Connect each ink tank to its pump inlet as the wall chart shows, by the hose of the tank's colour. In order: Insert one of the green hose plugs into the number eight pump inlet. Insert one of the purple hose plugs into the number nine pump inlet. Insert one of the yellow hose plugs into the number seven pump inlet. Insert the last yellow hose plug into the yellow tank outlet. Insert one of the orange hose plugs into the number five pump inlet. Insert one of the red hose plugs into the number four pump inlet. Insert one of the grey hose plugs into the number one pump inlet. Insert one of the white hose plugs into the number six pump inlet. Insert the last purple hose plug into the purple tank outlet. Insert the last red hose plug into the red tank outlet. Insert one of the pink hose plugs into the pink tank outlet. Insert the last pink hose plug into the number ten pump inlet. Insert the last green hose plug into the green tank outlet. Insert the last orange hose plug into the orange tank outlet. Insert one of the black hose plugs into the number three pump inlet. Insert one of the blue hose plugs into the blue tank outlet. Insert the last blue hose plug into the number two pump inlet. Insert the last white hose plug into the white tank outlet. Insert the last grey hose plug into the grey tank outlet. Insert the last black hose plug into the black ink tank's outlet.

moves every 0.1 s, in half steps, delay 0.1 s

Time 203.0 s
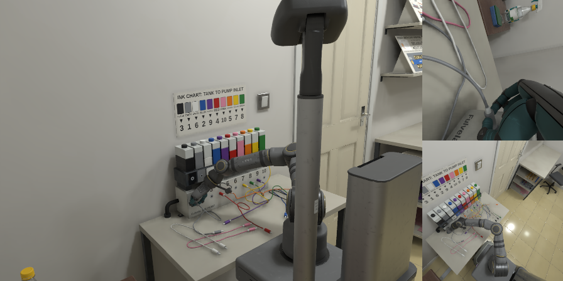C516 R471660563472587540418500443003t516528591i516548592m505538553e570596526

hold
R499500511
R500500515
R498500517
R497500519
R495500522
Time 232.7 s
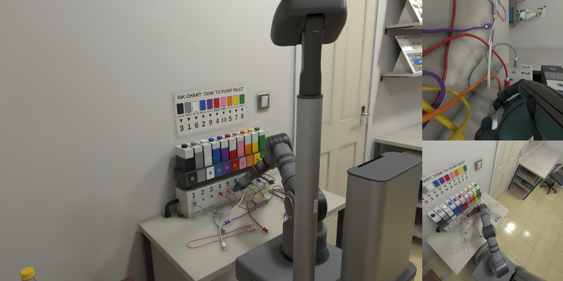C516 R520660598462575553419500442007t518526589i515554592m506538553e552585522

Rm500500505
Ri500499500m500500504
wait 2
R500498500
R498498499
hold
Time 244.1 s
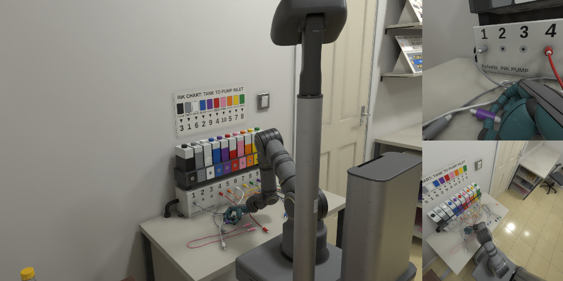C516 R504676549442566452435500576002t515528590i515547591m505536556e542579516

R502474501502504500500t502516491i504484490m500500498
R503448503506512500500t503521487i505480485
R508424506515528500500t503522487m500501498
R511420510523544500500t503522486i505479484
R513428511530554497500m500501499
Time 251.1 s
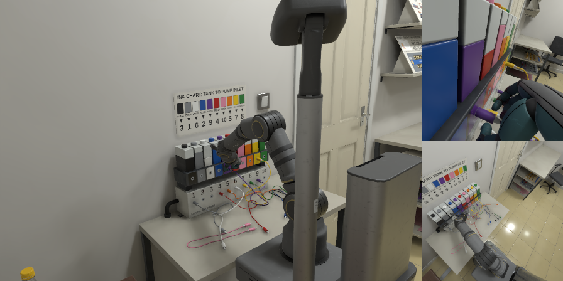C516 R511632591470584545583500556013t514521591i514557592m505536560e538558491

R505486495
R512462483
R528450462500488502500
R545456439500468502500
R559480423503446503500
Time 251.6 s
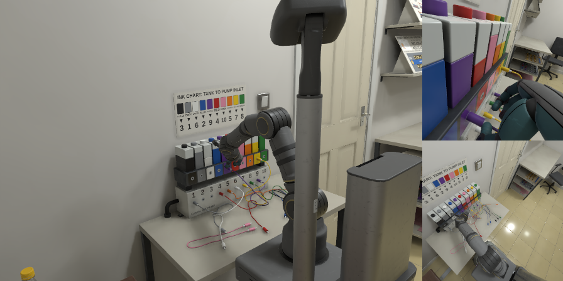C516 R513627588469584545582500558013t514522591i514557592m505536562e541555488

R563506414505430505500
R552522421503428505500
R539530435500440506500
R528524456499452504500
R524522465501458504500
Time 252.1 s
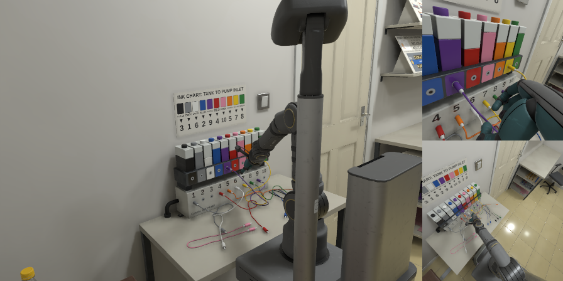C516 R525627569447581526544500590013t514522591i514557592m505536562e558548471

R523522468503456505500
R527528460502442508500
R528536456500426508500
R526542454498412509500
R519542462496408509500e466526605
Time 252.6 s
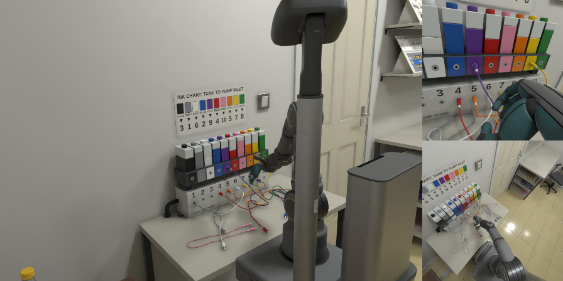C516 R530633559438578501501499600013t514522591i514557592m505536562e560548471

R513542470496408509500
R508544475494408508500
R505544478494406508500
R503544479492406508500
R504544476491408506500
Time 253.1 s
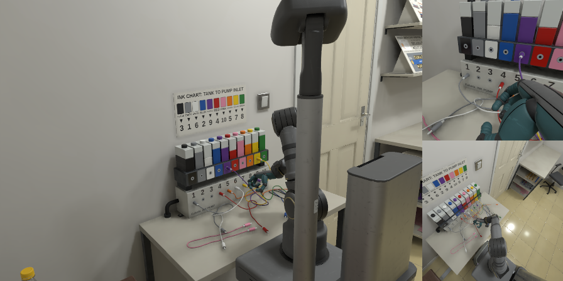C516 R533641552446574460440500580013t514522591i514557592m505536562e554557496

R505544470491408506500
R508544465491408504500
R509546461490410502500
R512552456490410500500e467568543
R513558451490412500500e459564533
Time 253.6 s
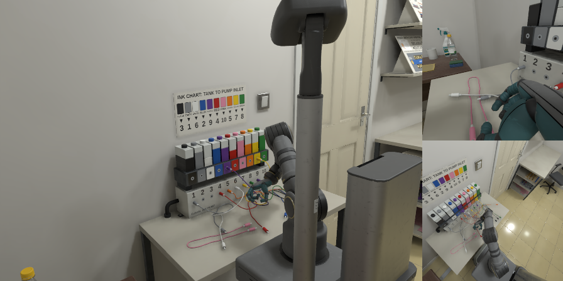C516 R536652543490569428401500514013t514522591i514557592m505536562e551574515

R513566453492420500500
R513570460493434498500
R509570471496454499500
R506560482498474499500
R502538493500488500500
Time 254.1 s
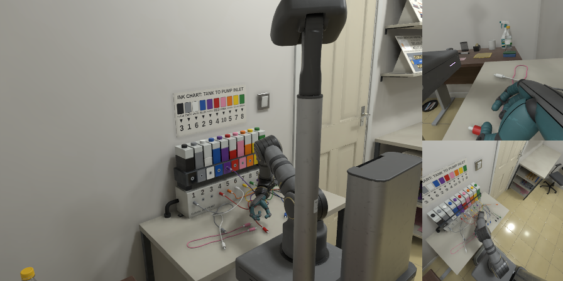C516 R540667534529564429407499462013t514522591i514557592m505536562e543587521

hold
R500504500
hold
hold
R502504493502504500500
R505510488502508500500
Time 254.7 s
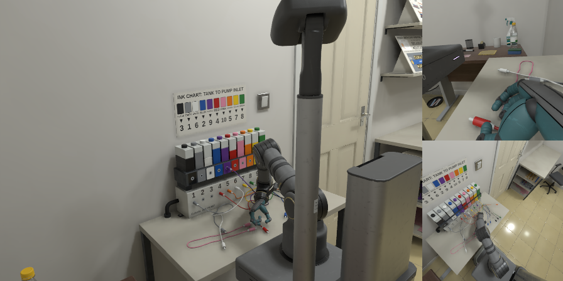C516 R540671533531564430409500459013t514522591i514557592m505536562e542590522

R507516486
R505520488
R504520493
R503518495
hold
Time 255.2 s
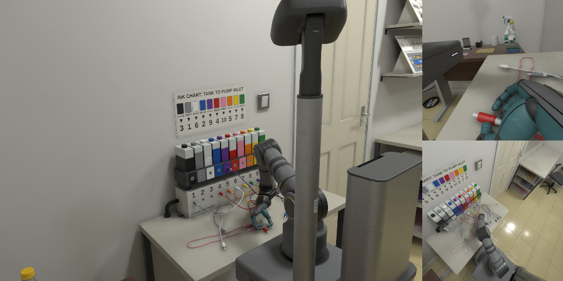C516 R541674531529565429407500462013t514522591i514557592m505536562e542590522

R498508500
R498506500
Rm500501502
hold
Rm500501502
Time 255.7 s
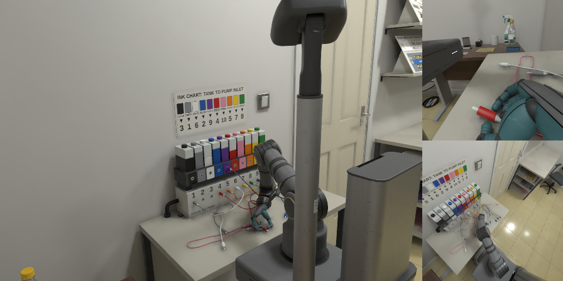C516 R542676531528565430407500462012t514522591i514557592m505536561e543591523

hold
Rt500502500i500497500
Rt501505500i501495500m500500501
Ri501495500
Rt500503500i501495500
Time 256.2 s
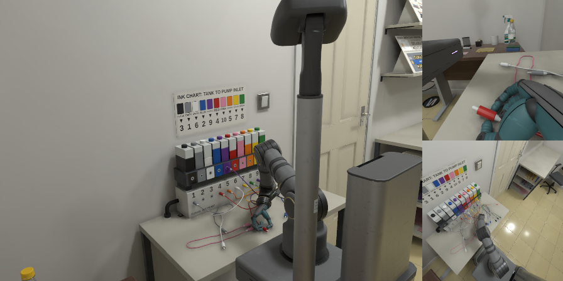C516 R542676531529565430407500462008t515525591i515554592m505537562e543591523

Rt500502500i501495500
Ri500500499
Rt500502500
Rt500499499i500497499
Rt500504497i501491497m500500498
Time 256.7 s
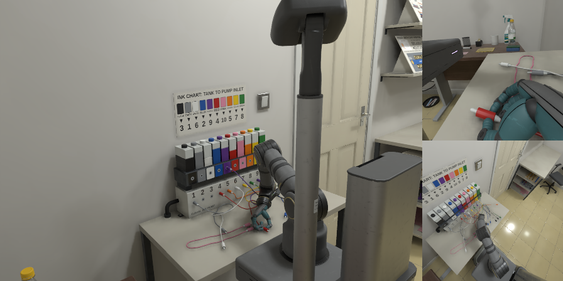C516 R542676531529565430407500462004t515528591i515552591m505536562e543591523

Rt501510494i502487494m500500497
Rt502513493i503486492
Rm500500497
hold
Rm500500497
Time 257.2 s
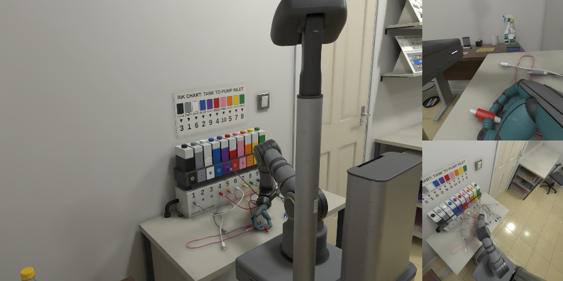C516 R542676531529565430407500462002t515527590i515548591m505536558e543591523

Rt501513493
hold
Rm500500498
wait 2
Rt502518489i504483488m500501498e489502497
Rt502521487i504481486e472510495
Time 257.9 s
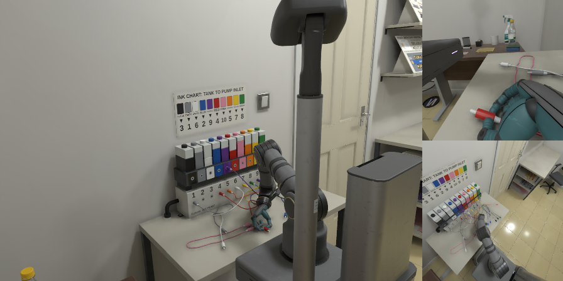C516 R542676531529565430407500462002t515528590i515548591m505536555e543591523

Ri505480486e459516492
Ri505480485e454520489
R499488502502502500500t503521486e462510487
R497464505506508499500e477480483
R495440514512520499500e496446476
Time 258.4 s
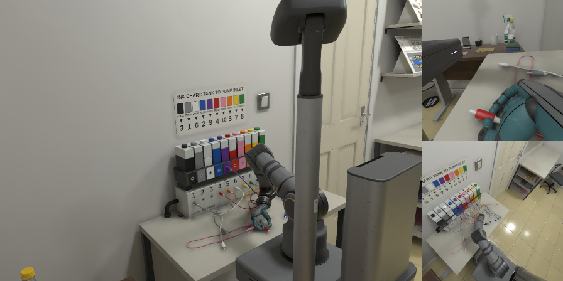C516 R541675531528565430407501463003t515528591i515548592m505537553e535594521

R494424526524538496500e509420469
R493426539532556494500e517412461
R491434546535568491500e517414454
R491448546533574492500e517424452
R491456546529576491500
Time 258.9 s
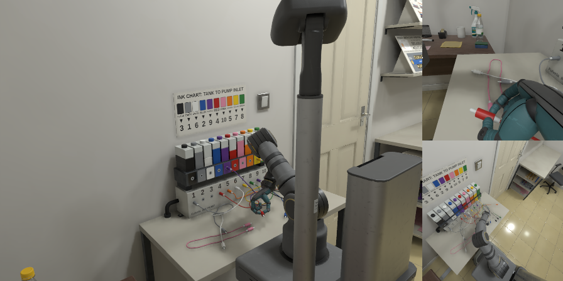C516 R539660538507578438400509500002t516528591i515548592m505537553e536578514

R493462545525578492500
R495466545521580493500
R496468542519582493500
R499468539515582492500e506448435
R500468535510582491500
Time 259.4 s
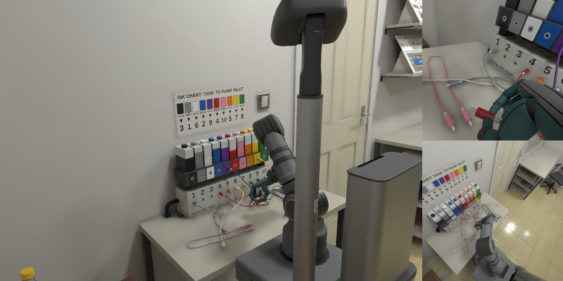C516 R537653548482588456416510554002t516528590i515548592m505537553e540564502

R504468532510582491500
R505468528512582489500
R505466528514582488500
R503464528517580485500
R501464531521578484500
